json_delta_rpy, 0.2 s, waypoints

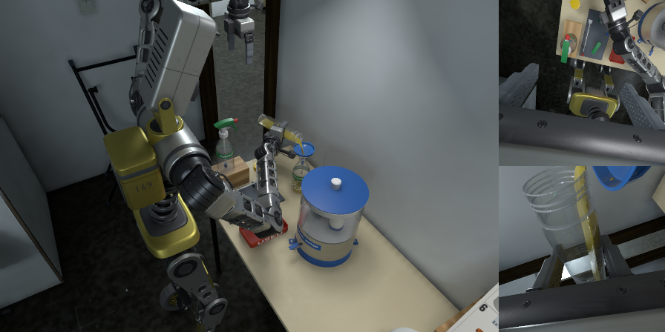R 541 137 262, 78 59 -18, -17 -7 -98, 47. L 367 168 618, 0 0 -100, 0 -100 0, 110. Base. Camera -144 -829 1151, 35 65 -68, 87 -48 -1

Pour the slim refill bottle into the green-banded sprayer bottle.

{"right": {"position": {"x": -0.3, "y": 0.5, "z": 0.1}, "rotation": {"roll": -0.5, "pitch": -0.1, "yaw": 0.0}, "grip": 0.34}, "left": {"position": {"x": 0.1, "y": -0.2, "z": 0.0}}}
